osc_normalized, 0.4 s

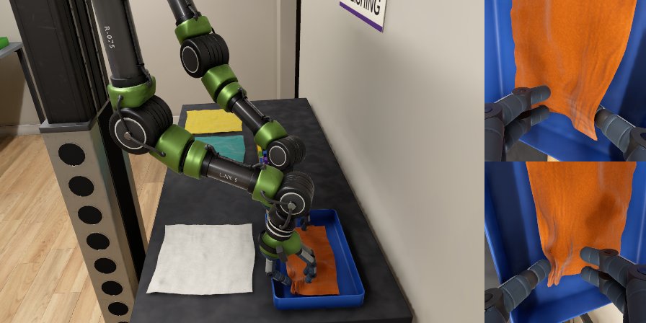R 405 -319 38, 34 1 -94, 94 1 34, 30, tips 0 -24 146, 12 24 147, -12 23 147. L 426 -134 32, 40 1 -92, -92 -1 -40, 32, tips 0 25 145, 12 -24 147, -12 -24 146. Base. Camera 294 -973 737, 0 86 -50, 100 -3 -5

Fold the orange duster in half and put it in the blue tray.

[-0.240, 0.013, 0.176, -0.001, 0.094, 0.001, 0.49, 0.000, -0.009, -0.003, 0.000, 0.000, 0.000, 0.000, -0.009, -0.001, -0.272, 0.013, 0.183, -0.011, 0.119, -0.012, 0.51, 0.000, 0.000, 0.000, 0.000, 0.000, 0.000, 0.000, 0.000, 0.000, 0.000, 0.000, 0.000]
